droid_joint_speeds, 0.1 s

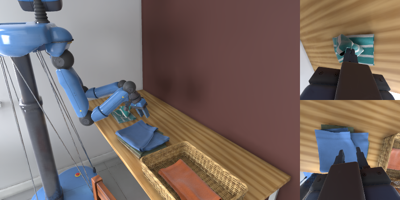R joints 24 8 124 10 -109 -44, 491 -357 202, 42 0 -91, 38 -91 18, 39. L joints -35 21 87 -26 -106 4, 533 19 114, 26 34 -90, -33 -85 -41, 3. Torso joints 690. Base. Camera -52 -1389 805, 45 80 -39, 87 -49 0

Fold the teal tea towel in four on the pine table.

[0.00, 0.00, -0.01, 0.00, 0.00, 0.00, 0.59, -0.20, 0.22, -0.49, -0.20, -0.16, 0.50, 1.00, 0.000, 0.000, 0.000, 0.00]
